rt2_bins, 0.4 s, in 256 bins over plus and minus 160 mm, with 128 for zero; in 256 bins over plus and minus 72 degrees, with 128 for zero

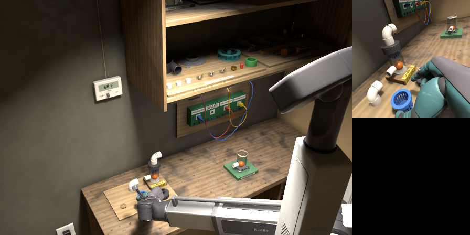R 516 554 69, 66 43 -62, 55 -84 0, 40, tips 15 7 122, 15 88 122, 6 36 87, -8 32 78, -18 32 71. Base. Camera -612 549 1160, 84 -10 -53, -11 -99 0

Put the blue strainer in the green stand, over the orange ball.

0 137 134 117 128 128 128 158 128 132 128 128 126 128 128 128 128 128 128 128 128 128 128 128 128 128
